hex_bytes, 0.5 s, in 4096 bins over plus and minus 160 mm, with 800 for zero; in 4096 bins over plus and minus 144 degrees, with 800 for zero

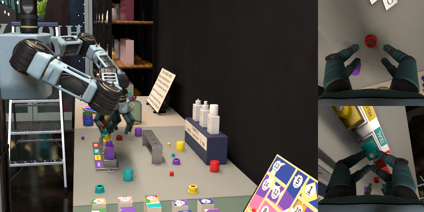R -200 428 1704, -1 100 2, -95 -2 31, 17, tips 18 -16 131, 19 18 131, -19 5 128, -19 -6 128. L -165 479 1907, 3 100 8, -93 0 37, 52, tips 19 34 130, 19 -34 131, -19 -34 131, -19 34 131. Base. Camera 523, 0 19 98, 100 -2 0

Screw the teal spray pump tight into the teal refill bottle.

82377A80180C7F69D0FB3800800800800800800800800800800800800800800800800800800874800800800800800800800800800800800800800800800
